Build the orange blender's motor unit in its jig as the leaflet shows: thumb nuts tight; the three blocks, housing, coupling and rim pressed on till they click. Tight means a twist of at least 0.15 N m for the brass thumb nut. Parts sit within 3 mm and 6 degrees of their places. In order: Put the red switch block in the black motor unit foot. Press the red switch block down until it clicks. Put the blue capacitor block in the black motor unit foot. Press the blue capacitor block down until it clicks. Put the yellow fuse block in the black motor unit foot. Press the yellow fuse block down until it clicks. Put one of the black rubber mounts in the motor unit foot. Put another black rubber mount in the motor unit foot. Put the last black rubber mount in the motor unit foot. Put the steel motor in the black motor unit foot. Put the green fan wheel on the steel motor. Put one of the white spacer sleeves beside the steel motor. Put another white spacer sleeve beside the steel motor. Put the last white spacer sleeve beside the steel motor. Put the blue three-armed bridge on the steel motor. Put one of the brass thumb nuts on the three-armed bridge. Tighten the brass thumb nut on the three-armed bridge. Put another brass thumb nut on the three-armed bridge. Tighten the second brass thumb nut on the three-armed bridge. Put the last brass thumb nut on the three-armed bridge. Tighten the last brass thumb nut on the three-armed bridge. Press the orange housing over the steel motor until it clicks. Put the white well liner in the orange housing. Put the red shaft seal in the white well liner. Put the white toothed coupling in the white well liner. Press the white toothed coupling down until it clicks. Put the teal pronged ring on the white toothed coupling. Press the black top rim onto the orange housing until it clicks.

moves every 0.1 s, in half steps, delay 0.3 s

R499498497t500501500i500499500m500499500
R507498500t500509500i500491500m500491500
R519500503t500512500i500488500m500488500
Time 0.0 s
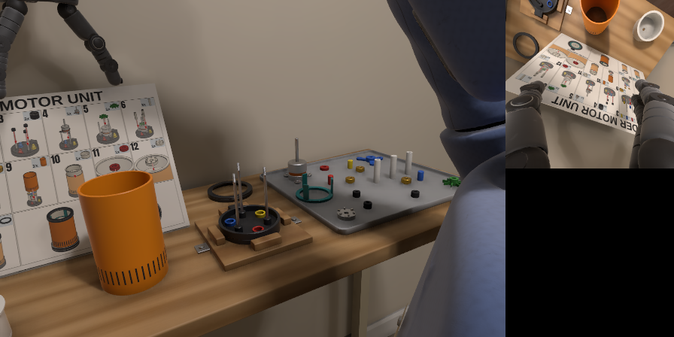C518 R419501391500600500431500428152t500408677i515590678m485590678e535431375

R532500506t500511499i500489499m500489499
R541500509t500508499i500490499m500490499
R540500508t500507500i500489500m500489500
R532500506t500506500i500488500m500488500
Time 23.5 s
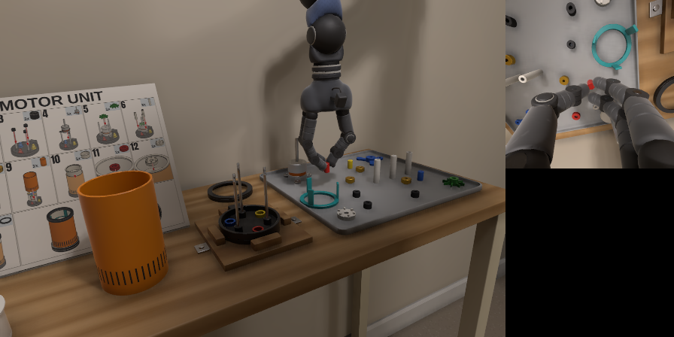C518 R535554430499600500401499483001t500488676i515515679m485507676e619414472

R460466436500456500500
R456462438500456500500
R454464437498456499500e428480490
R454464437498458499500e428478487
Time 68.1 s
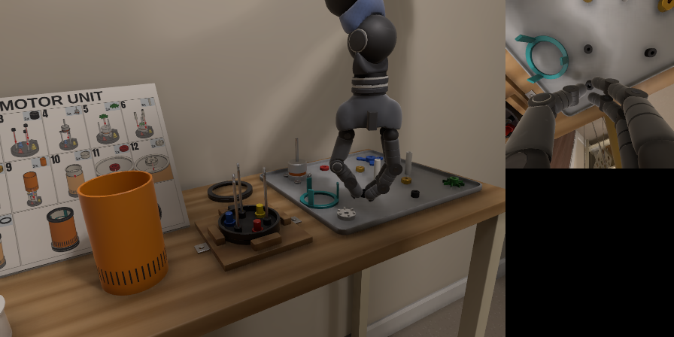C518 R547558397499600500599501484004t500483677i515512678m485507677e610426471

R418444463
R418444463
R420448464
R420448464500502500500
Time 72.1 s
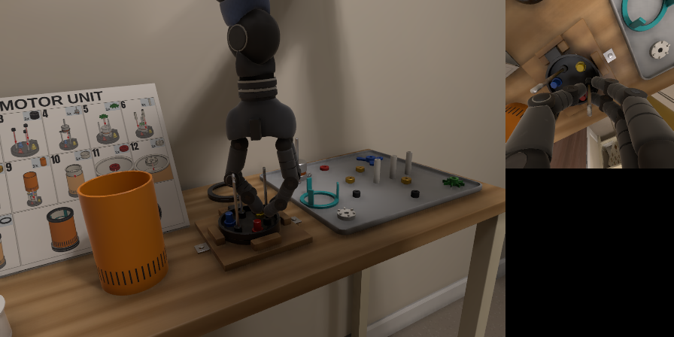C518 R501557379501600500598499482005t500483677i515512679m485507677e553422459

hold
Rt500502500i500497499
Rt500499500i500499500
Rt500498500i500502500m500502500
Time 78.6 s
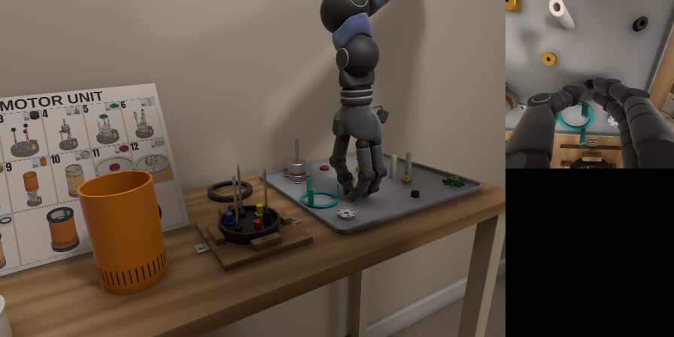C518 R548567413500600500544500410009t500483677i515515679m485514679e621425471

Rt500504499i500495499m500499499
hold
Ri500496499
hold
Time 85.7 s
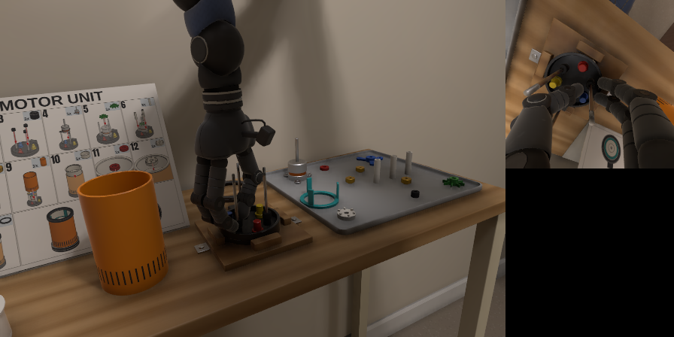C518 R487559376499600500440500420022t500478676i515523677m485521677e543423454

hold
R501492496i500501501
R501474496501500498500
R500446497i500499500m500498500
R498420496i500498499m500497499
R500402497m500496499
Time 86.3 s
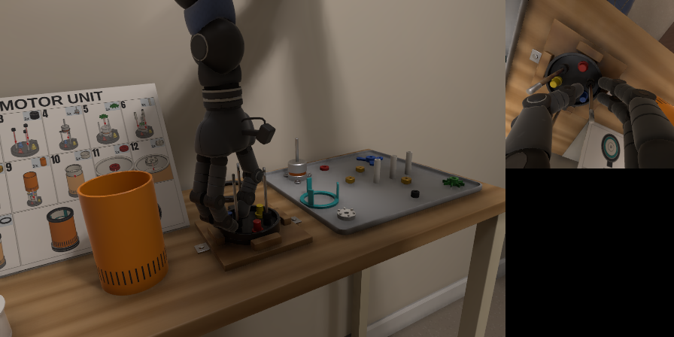C518 R487558376500600500440500420025t500478676i515524679m485525679e543423454

R501394496i500498499e514420508
R509404501500494500500e521422508
R524426505500480497500
R545460513500464497500
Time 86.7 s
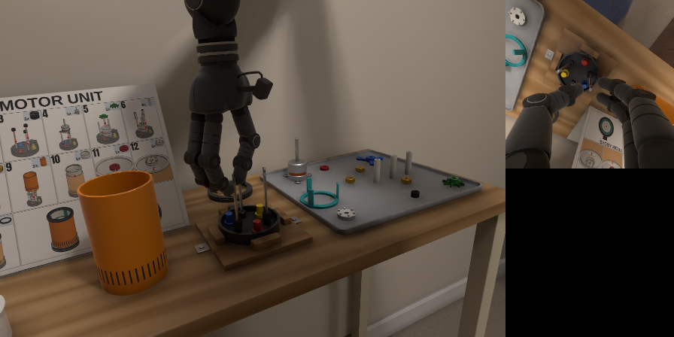C518 R487540376499600500440500420023t500478676i515523678m485522678e544412455

R564498521500448500500
R574522524500440500500
R577528523500438497500e563510528
R578528522500438497500
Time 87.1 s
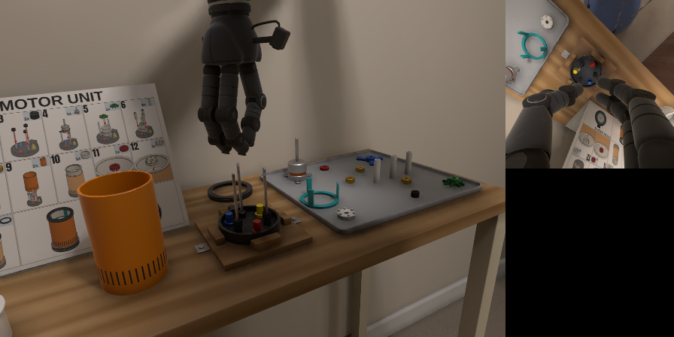C518 R494527379499600500457500410022t500478676i515522678m485522678e551398457

R578526522500438500500
R578526522500438500500
R578526522500438500500e578514522
R577528523501438498500
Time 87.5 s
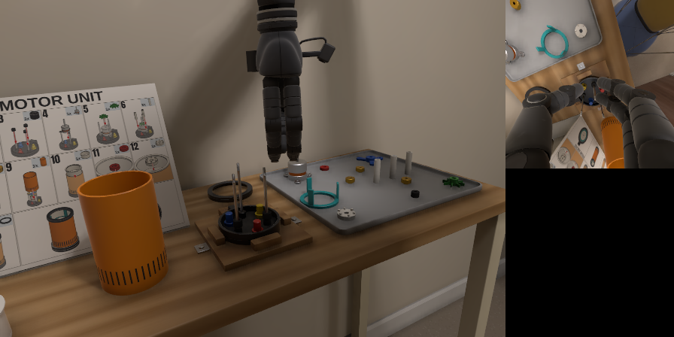C518 R511534385500600500504500400022t500478676i515522678m485522678e564401463

R577526523501438498500
R578526522498438499500
R578528522500438500500e620554518
R577528523500438500500e625554514
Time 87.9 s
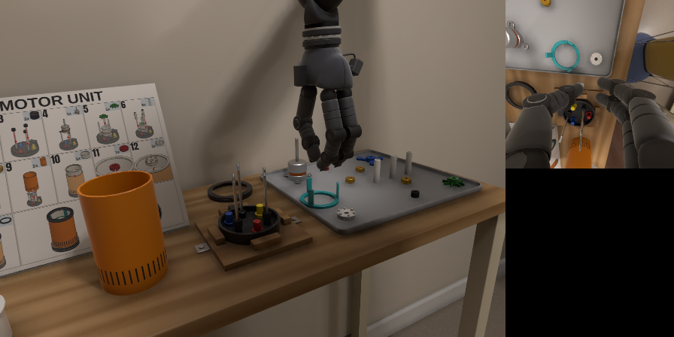C518 R529540391500600500550500414022t500478676i515522678m485522678e581405468

R578526525500438500500
R577526523500438500500
R576528521500438500500
R577526523500436500500
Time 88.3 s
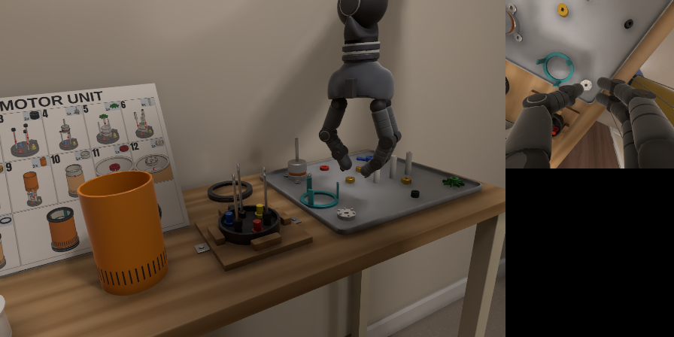C518 R544546396500600500581500442022t500478676i515522678m485522678e604414472

R577526523500436500500e621510483
R574526521500440500500e621518476
R568524519500446500500e628536467
R557518517502456501500e620536463
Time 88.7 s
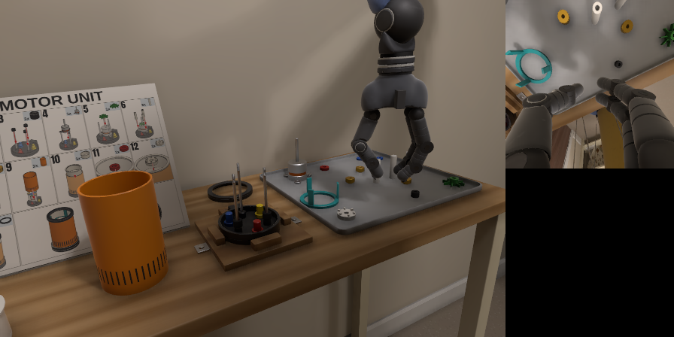C518 R563554403500600500600500493022t500478676i515522678m485522678e629418471

R542512510502468501500e588522470
R521506505500480500500e548510481
R507500500
hold
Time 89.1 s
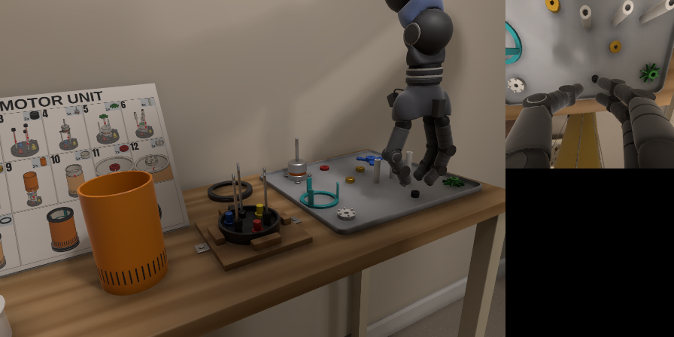C518 R576559407500600500596500527022t500478676i515522678m485522678e654424465

hold
R500498497
hold
hold
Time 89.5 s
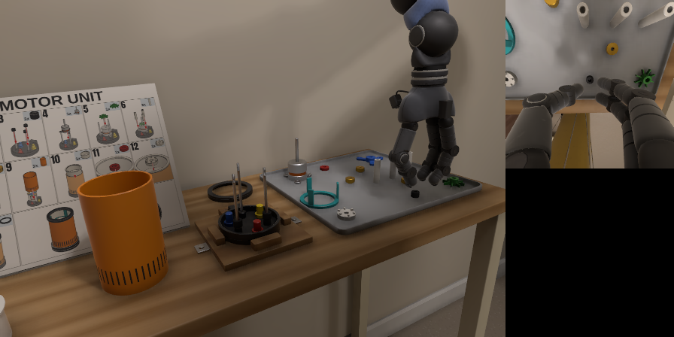C518 R579559408500600500593500536022t500478676i515522678m485522678e660425463

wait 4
R498496496
hold
hold
R500498497
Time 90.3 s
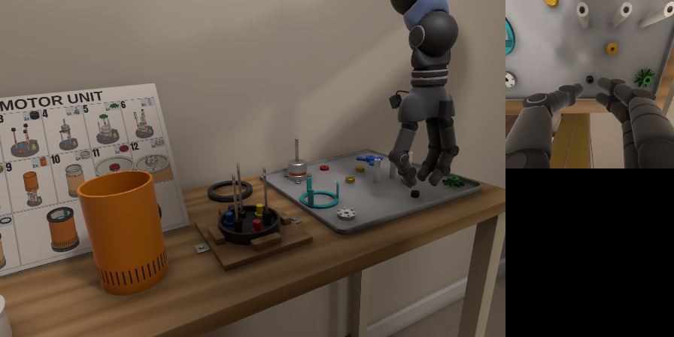C518 R579560408500600500593500536022t500478676i515522678m485522678e660426463

hold
R500508497
R501524498
R501532498
R500528497
R501516496
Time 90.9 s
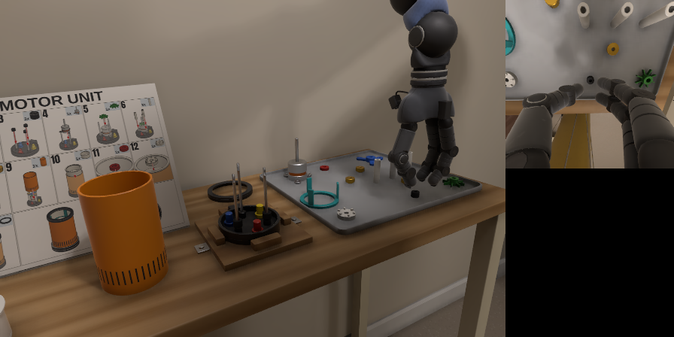C518 R579560408500600500593500536022t500478676i515522678m485522678e659426463

hold
hold
R500498497t500499500
Rt500504500i500495500m500495500
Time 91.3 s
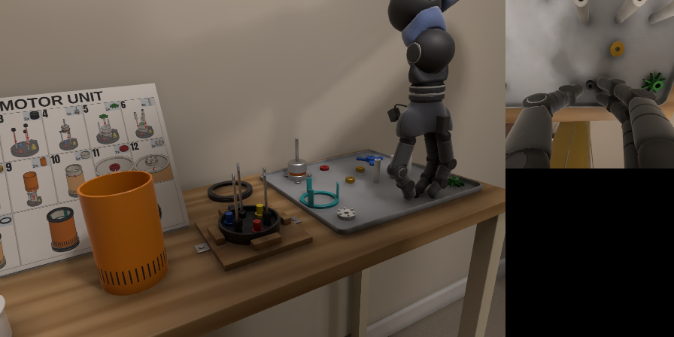C518 R579567408500600500593500536022t500478676i515522678m485522678e658429463

hold
Rm500495500
Rt500504500i500495500m500495500
Rt500504500i500495500m500495500
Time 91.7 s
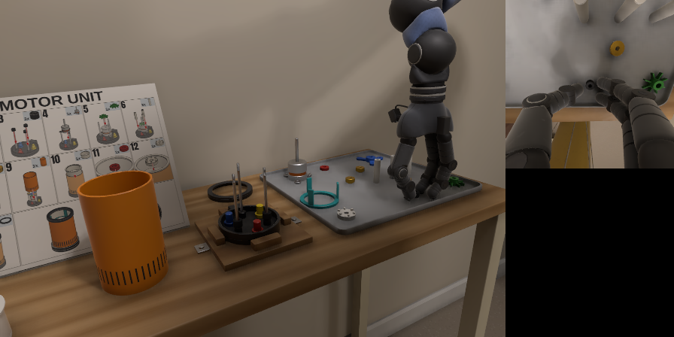C518 R579567408500600500593500536021t500478676i515521678m485521678e658429463

Rt500504500i500495500m500495500
Rt500499500i500500499m500494500
Rt500499500m500494500
Rt500501500i500498500m500499500
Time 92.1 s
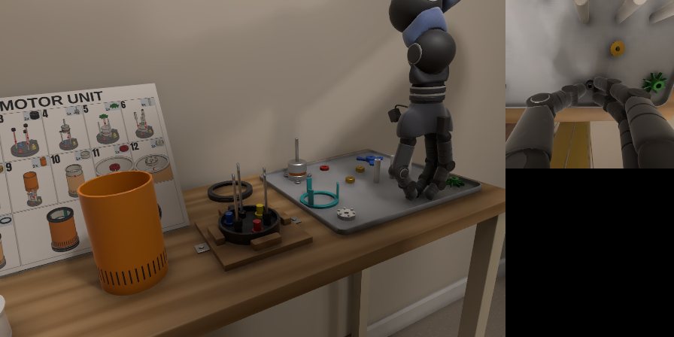C518 R579567408500600500593500536010t500482676i515515678m485514678e658429463

Rt500505499i500496500m500499499
R500498497i500495499
Rm500499499
Ri500495498m500499499
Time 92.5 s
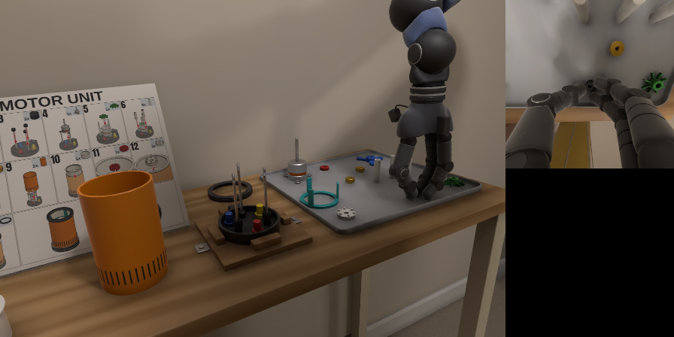C518 R579567408500600500593500536007t500483676i515515678m485509678e658429463

hold
hold
R500484497
R495470496501498498500
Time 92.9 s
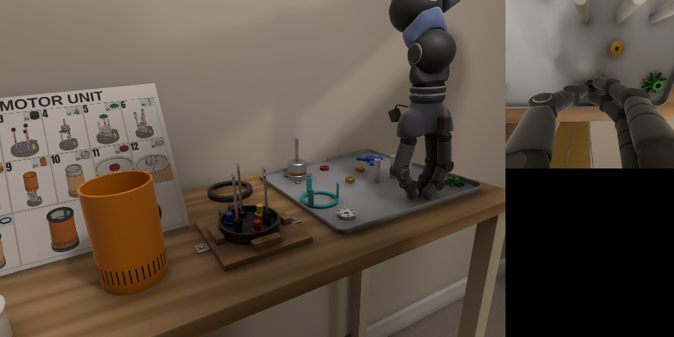C518 R579567408500600500593500536004t500485676i515514678m485508677e658429463

R481462492501490498500
R463460490500482500500
R441462487500474500500e436486520
R425468481500466500500e405486525
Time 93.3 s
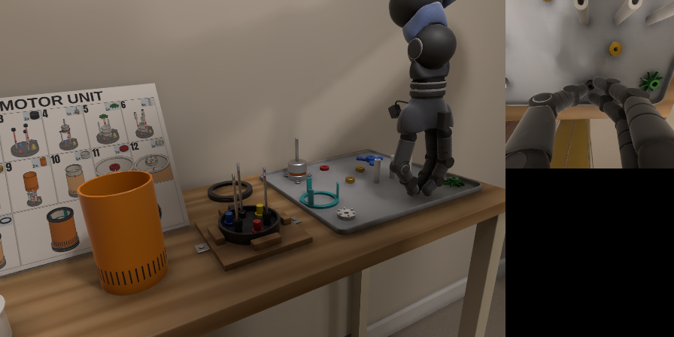C518 R579564408500600500593500536004t500485676i515514678m485508677e658428463

R418470480501464498500
R418472480500464500500
R419472479500464500500
R424472479500464500500
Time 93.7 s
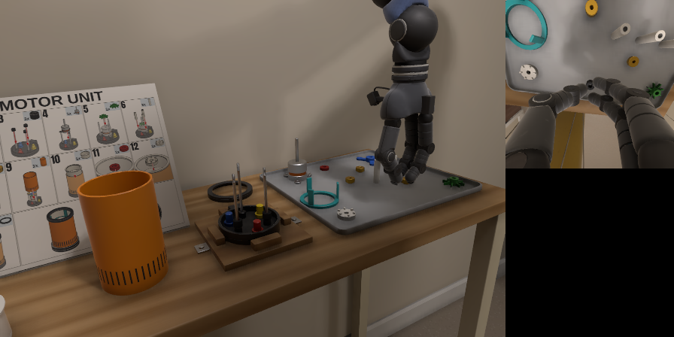C518 R567556406500600500584500554004t500485676i515514678m485508677e642425468

R421470480500464500500e409480506
R420472481500462500500e412478503
R420472481500462500500e417478499
R421472480500464500500
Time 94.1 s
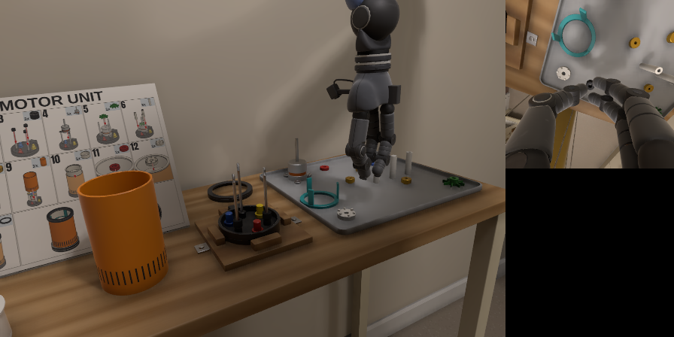C518 R549550402500600500566500575004t500485676i515514678m485508677e619423471

R421470480500464500500
R421470480500464500500
R421472480499464502500
R422472481500464500500
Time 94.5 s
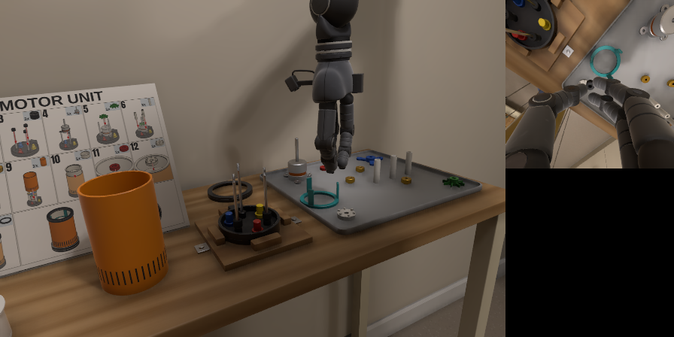C518 R531544398500600500542500591004t500485676i515514678m485508677e597418471

R421472483500464500500e430476484
R421472480499464502500e432476481
R427474482499466502500
R436476483500470500500
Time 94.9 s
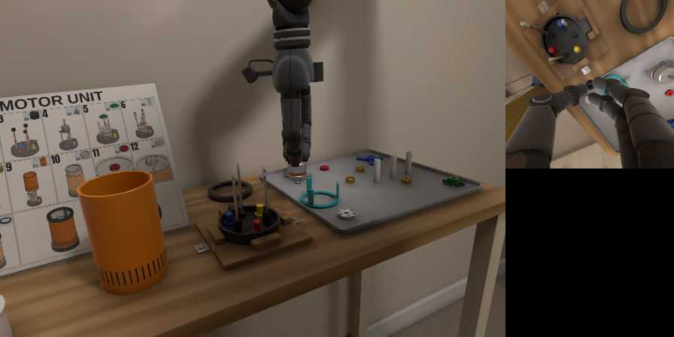C518 R513538394500600500515500599004t500485676i515514678m485508677e579414468

R451480487502478501500
R467486491500486503500
R485492494499492502500
R496496495
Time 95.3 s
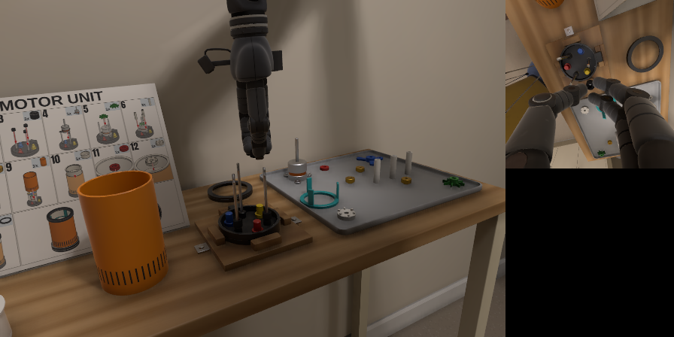C518 R497533391501600500489500599004t500485676i515514678m485508677e564409464

hold
hold
hold
hold
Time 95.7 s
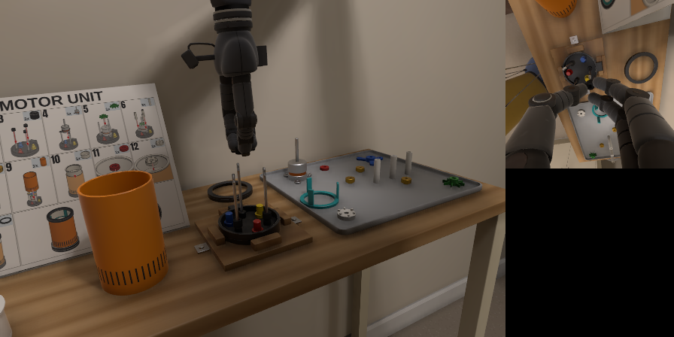C518 R493531390500600500481500598004t500485676i515514678m485508677e561408463

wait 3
R502498497
hold
R501498498
hold
hold
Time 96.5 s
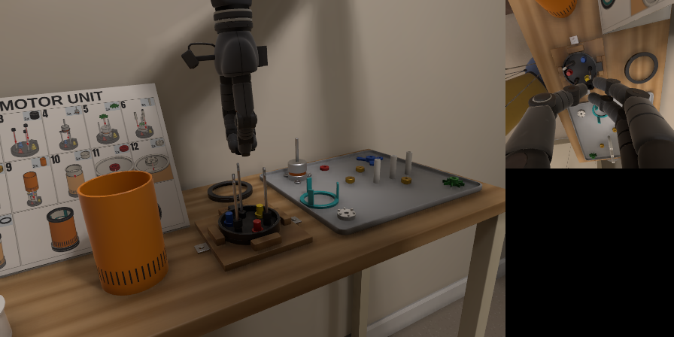C518 R493531389500600500481500598004t500485676i515514678m485508677e561408463

R496508495
R493516493
R494518495
R495514496
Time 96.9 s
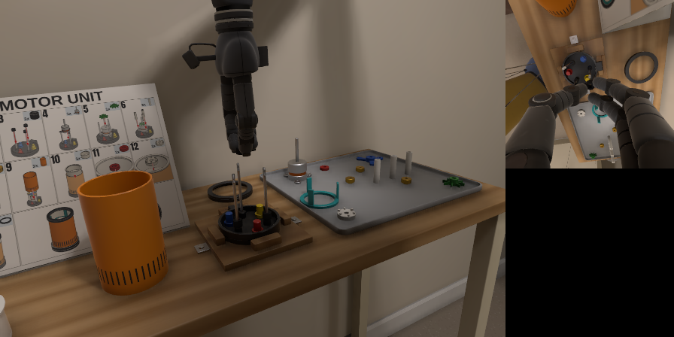C518 R493532390500600500482500598004t500485676i515514678m485508677e562408463

R500512497
R501508498
R500504497
R501500496
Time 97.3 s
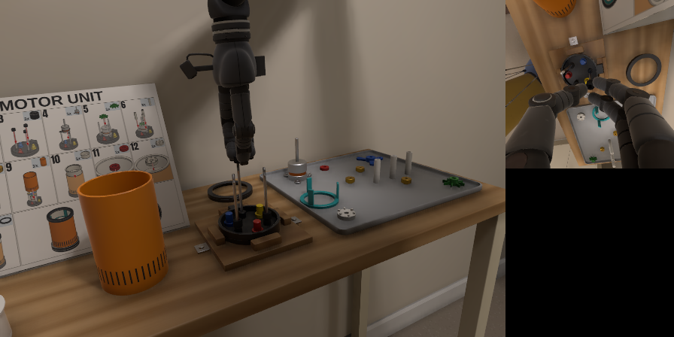C518 R491536389500600500481500598004t500485676i515514678m485508677e560411462

hold
hold
R500514497
R500532497
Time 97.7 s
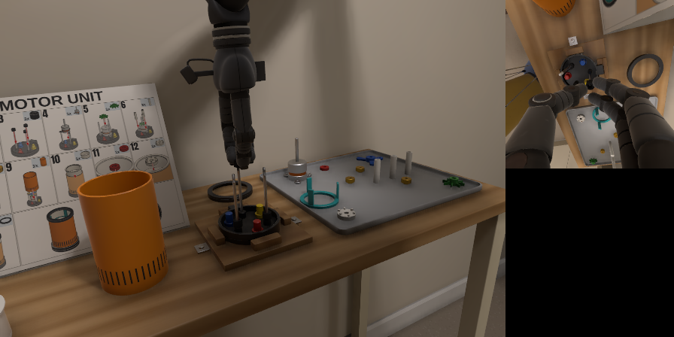C518 R492537389500600500482500598004t500485676i515514678m485508677e560412462

R501550498e493532500
R501562498
R500564497
R501560496502500501500
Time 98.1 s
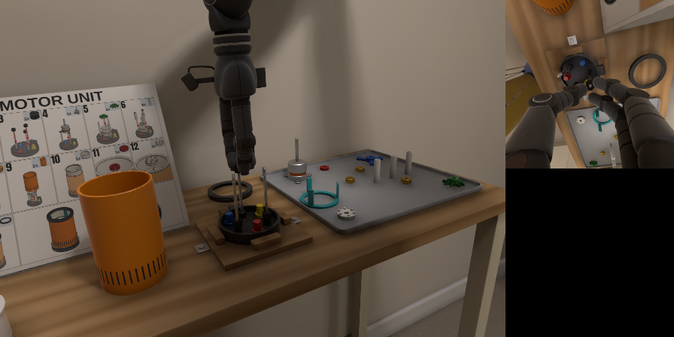C518 R491541389500600500482500598004t500485676i515514678m485508677e559415462

R502548497
R501530498
R502514497
hold
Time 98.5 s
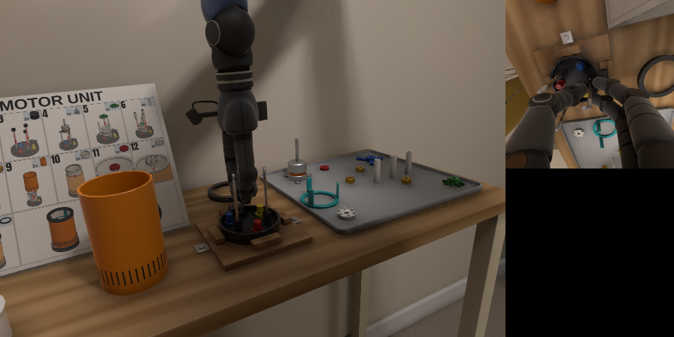C518 R491555389500600500482500598004t500485676i515514678m485508677e557424461

hold
R500500497t500502499i500498499
Rt500499500i500499500
Rt500498500i500501500m500502500
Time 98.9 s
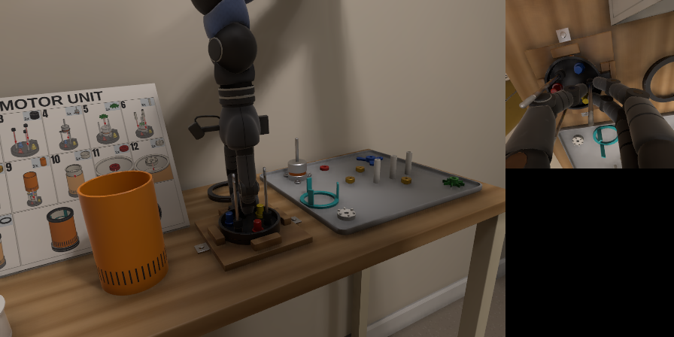C518 R492559389500600500482500598004t500485676i515514678m485508677e557427460

Rt500497500i500503500m500503500
Rt500496500i500505500m500505500
Rt500493500i500508501m500510501
Rt500495500i500509501m500510501
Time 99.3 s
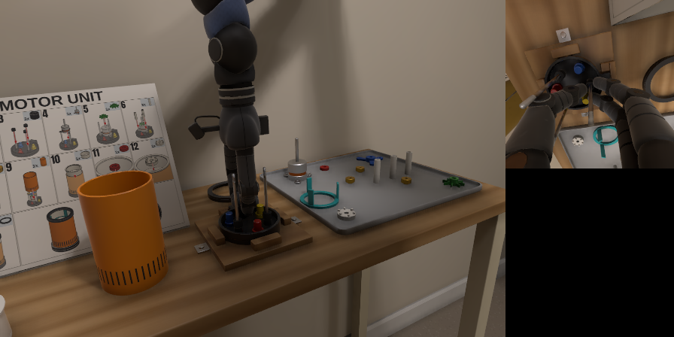C518 R491559389500600500482500598005t500484676i515515678m485508677e557427460

Ri500510502m500508501
Ri500510502m500506501
Ri500510502m500506501
Ri500510502
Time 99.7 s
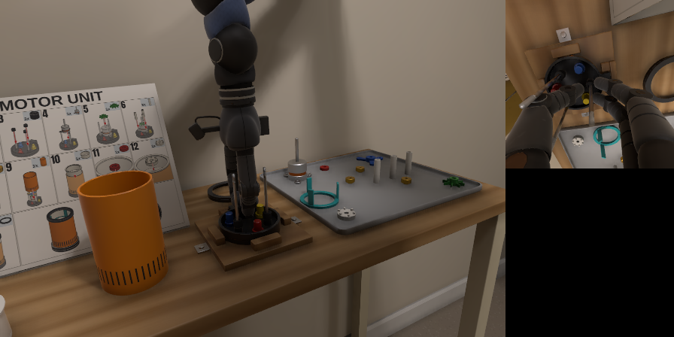C518 R492560389500600500481500598017t500477676i515517677m485516677e557427460

Rm500506502
Ri500507502
Rm500505502
Ri500505503
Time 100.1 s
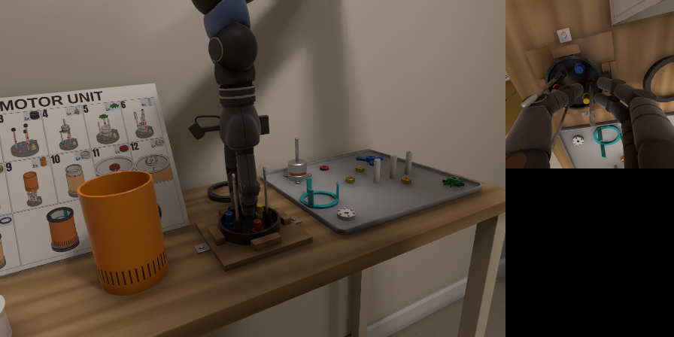C518 R492559389500600500481500598022t500477676i515523677m485520677e557427460

R500498500i500504502
R500482500i500503502
R500460497i500498500
R500432497i500494499m500498499
R503418500500502497500t500494500i500500499m500503499
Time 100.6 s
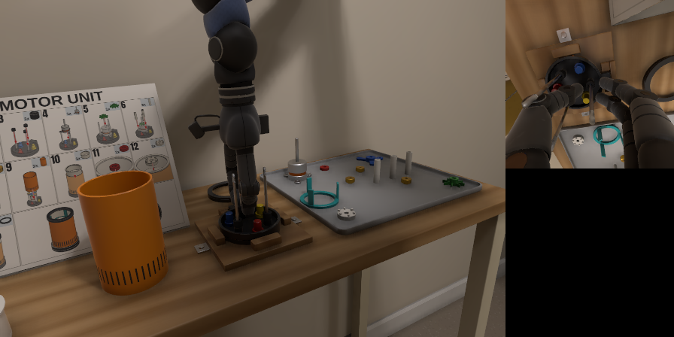C518 R492559389500600501482499598026t500477676i515527679m485523678e557427460

R510426517501514498500t500485500i500511499m500512499e529450514
R521446535500526500500
R527470552500536500500
R533490561500540497500
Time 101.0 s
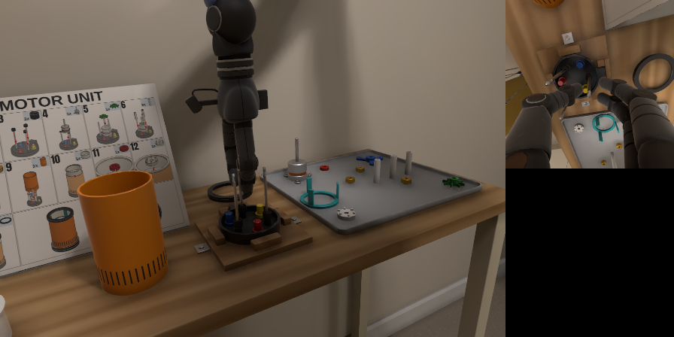C518 R492546390500600500482500598026t500476676i515525679m485524678e559418462

R535492565500542500500e574494521
R533492563500544500500
R534492562500544500500
R534492562501542498500
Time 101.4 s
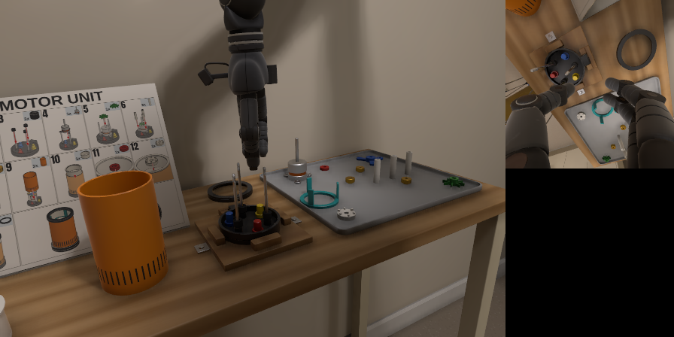C518 R498539401500600500508500600052t500462676i515536678m485536678e572413466

R534494562501542498500
R533494563503544500500
R536494563503544500500e570496509
R536492563500542500500
